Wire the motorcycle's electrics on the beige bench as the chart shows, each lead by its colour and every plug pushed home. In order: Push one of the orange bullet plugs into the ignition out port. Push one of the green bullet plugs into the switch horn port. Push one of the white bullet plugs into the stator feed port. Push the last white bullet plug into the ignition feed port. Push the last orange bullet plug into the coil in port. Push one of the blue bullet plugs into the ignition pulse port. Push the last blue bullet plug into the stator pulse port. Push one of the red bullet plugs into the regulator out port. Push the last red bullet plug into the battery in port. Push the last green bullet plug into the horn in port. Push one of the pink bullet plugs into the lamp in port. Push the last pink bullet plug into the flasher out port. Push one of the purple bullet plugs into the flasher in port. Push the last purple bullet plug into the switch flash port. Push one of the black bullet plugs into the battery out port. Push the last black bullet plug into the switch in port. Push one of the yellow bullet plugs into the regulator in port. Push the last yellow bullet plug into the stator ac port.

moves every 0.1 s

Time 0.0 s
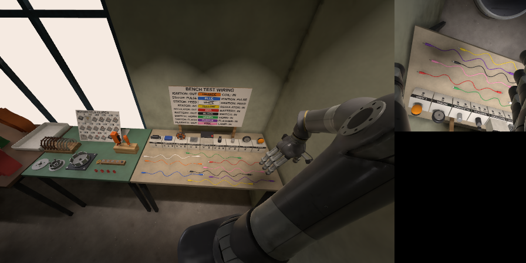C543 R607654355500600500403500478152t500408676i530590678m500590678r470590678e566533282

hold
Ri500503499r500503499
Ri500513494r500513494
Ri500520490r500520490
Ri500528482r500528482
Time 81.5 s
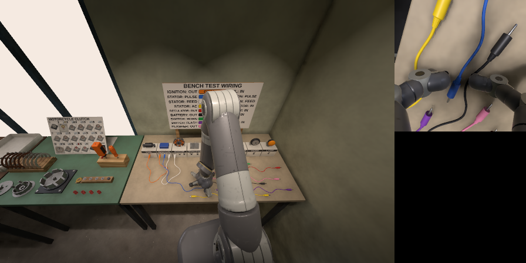C543 R509726356498600503458496591022t500476658i530625656m500521660r470623658e515559339

Rt500504500m500496501
Rt500504499m500501500
Rt500504499
Rt500504499
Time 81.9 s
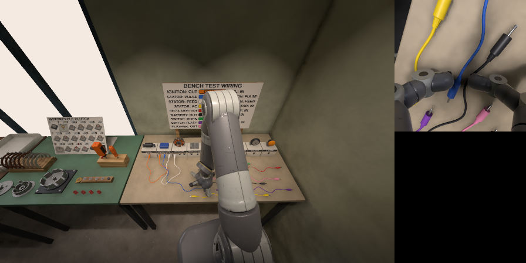C543 R509726356498600503458497591017t500480658i530625656m500520659r470623658e515559339

Rt500504500m500501501
Rm500501501
Rt500503500
Rt500503500
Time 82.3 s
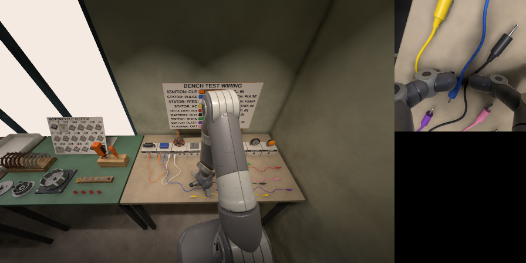C543 R509726355498600503458497591014t500483658i530625656m500521659r470623658e515559339

Rt500503500
Rt500503500
Rt500503500
Rt500503500
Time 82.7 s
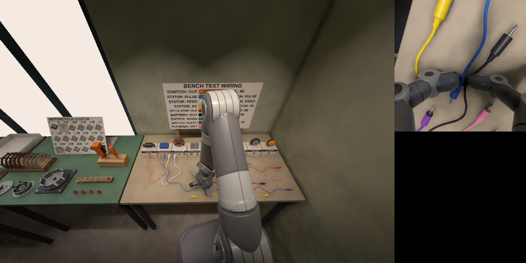C543 R509726355498600503458497591012t500486658i530625656m500521659r470623658e515559339

Rt500503500
Rt500503500
Rt500503500
Rt500503500
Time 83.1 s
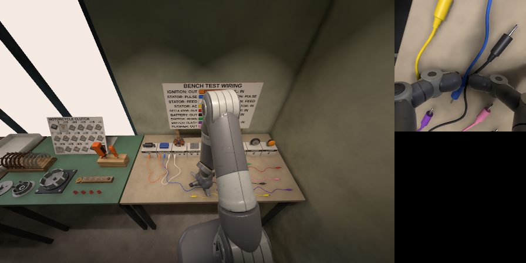C543 R509726355498600503458497591008t500490658i530625656m500521659r470623658e515559339

R501501500t500503500
Rt500503500
Rt500503500
Rt500503500
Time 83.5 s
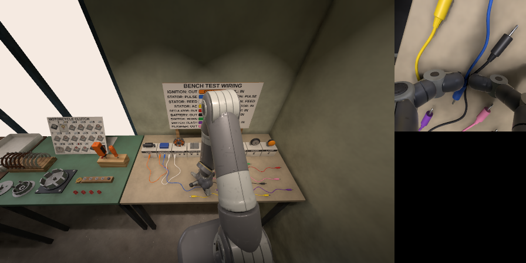C543 R509726356498600503458497591005t500493658i530625656m500521659r470623658e515559339

Rt500499499i500499501m500499500r500501499
Rt500504497i500495504m500491497r500499501
Rt500509493i500493506m500482491r500495504
Rt500513491i500493506m500476487r500492506
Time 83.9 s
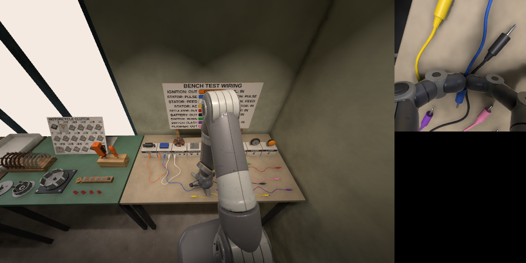C543 R509726355499600503458497591000t500495656i530621660m500516657r470622660e515559339

Rt500510493i500492506m500483491r500491507
Rt500509495i500492506m500486493r500492506
Ri500492506m500485492r500492505
R500501500t500510494i500492505r500492505
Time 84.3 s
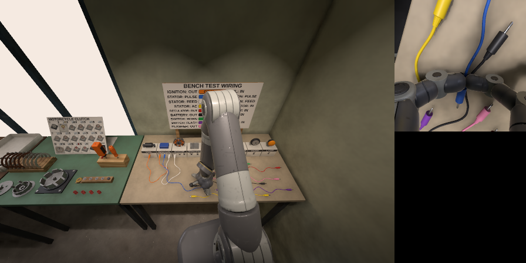C543 R509726356498600503458496591000t500495656i530613666m500515658r470612667e515559339

Rt500508495i500492505m500487494r500492505
Rt500506497i500492505m500491496r500492505
Rt500504498i500494504m500494498r500494504
Rt500502500i500499501m500498500r500498501
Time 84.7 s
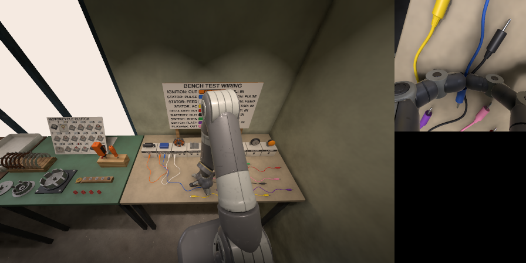C543 R509725356498600504458495591000t500495657i530609669m500516659r470609669e515559339

Rt500502499i500503498r500502498
R500500498i500504497r500504497
R499497499i500505497m500497499r500505497
R499493500i500504497
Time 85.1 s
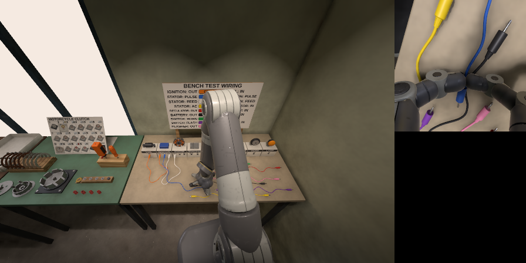C543 R509725355498600503458496591000t500495657i530615665m500516659r470615665e515558339

R500487501r500503498
R495479505500498500500i500504497
R489471511501494500500
R479471519501488501500e526485486
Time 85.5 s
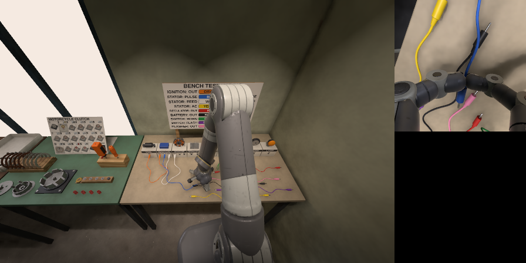C543 R505714359498600504452495588000t500495657i530617664m500516659r470616664e520551333

R470475525501482503500e528494495
R467482529501477503500e523503504
R464489530501474503500e519511512
R463495530501473504500e516517518
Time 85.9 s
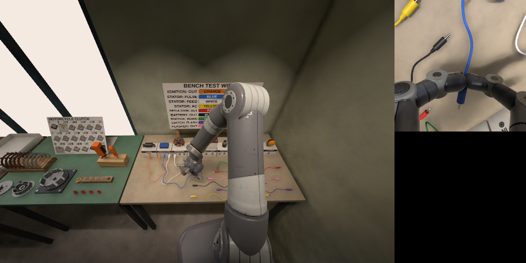C543 R490707372492600504424492564000t500495657i530619662m500516659r470616664e530551334

R464499530501472505500
R464504530501472505500
R464507530501473505500
R465510531500474505500
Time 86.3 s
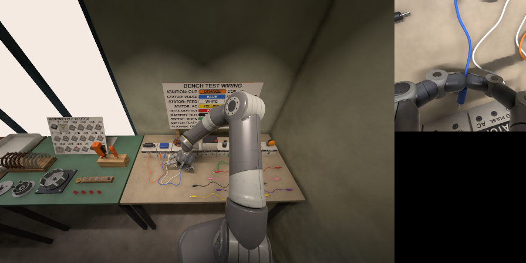C543 R474709385485599500405485527000t500495657i530619662m500516659r470616664e535564344

R467513532500474504500
R475515531500480503500
R484515530501488503500
R492511524501494502500
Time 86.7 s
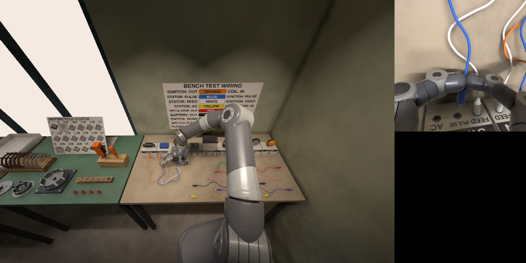C543 R464715399481598494402481501000t500495657i530619662m500516659r470616664e535582355

R498507516
R500504508501499500500
hold
hold
